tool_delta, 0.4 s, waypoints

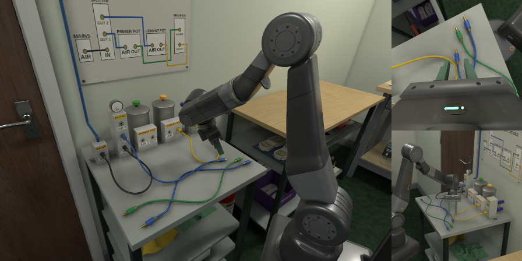R 108 489 744, 41 91 12, 28 0 -96, 34. Camera 1398, 2 48 88, 100 -4 0

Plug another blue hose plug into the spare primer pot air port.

R512500514500500500487
